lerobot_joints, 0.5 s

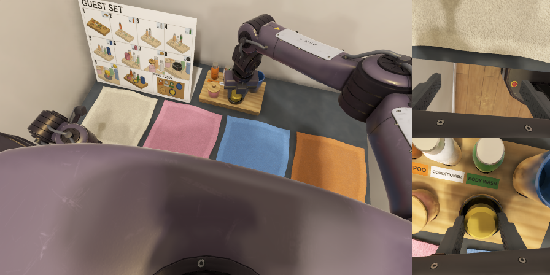R joints 76 2 -99 55 -70 -10 128, 559 6 856, 10 1 -100, 24 -97 1, 45. L joints -23 -8 38 123 43 -102 -80, 210 440 842, 0 0 -100, 0 -100 0, 110. Torso joints 790. Base. Head 14 68. Camera 110 15 1476, 36 9 -93, 24 -97 0
{"right_j1.pos": 76.3, "right_j2.pos": 2.4, "right_j3.pos": -98.7, "right_j4.pos": 54.7, "right_j5.pos": -70.3, "right_j6.pos": -9.9, "right_j7.pos": 127.9, "right_grip.pos": 41, "left_j1.pos": -23.3, "left_j2.pos": -8.3, "left_j3.pos": 37.9, "left_j4.pos": 122.6, "left_j5.pos": 42.5, "left_j6.pos": -101.9, "left_j7.pos": -79.7, "left_grip.pos": 100, "t1.pos": 790.4, "forward.pos": 0.0, "left.pos": 0.0, "turn_left.pos": 0.0, "pan.pos": 14.1, "tilt.pos": 67.8}

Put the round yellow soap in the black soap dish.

{"right_j1.pos": 76.2, "right_j2.pos": 2.3, "right_j3.pos": -98.8, "right_j4.pos": 54.5, "right_j5.pos": -70.2, "right_j6.pos": -10.0, "right_j7.pos": 127.7, "right_grip.pos": 51, "left_j1.pos": -23.3, "left_j2.pos": -8.3, "left_j3.pos": 37.9, "left_j4.pos": 122.6, "left_j5.pos": 42.5, "left_j6.pos": -101.9, "left_j7.pos": -79.7, "left_grip.pos": 100, "t1.pos": 790.4, "forward.pos": 0.0, "left.pos": 0.1, "turn_left.pos": 0.0, "pan.pos": 14.1, "tilt.pos": 67.8}
